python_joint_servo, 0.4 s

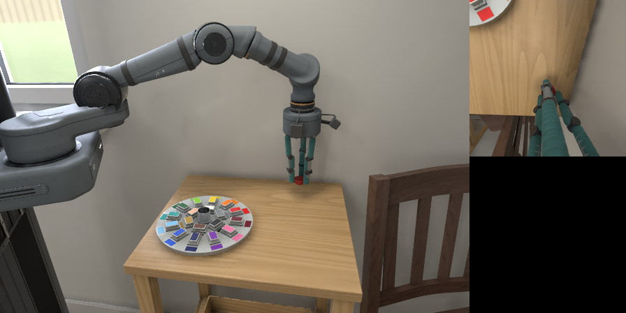R joints -31 39 64 55 -20 71 129, 686 14 56, 1 0 -100, -40 92 0, 31. Torso joints 760. Base. Camera 307 -753 500, 22 89 -41, 97 -26 -4
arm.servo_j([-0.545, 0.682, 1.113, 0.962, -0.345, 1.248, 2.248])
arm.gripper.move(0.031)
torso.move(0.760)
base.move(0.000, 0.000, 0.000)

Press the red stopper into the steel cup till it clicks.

arm.servo_j([-0.828, 1.095, 0.889, 1.331, -0.296, 1.082, 2.175])
arm.gripper.move(0.023)
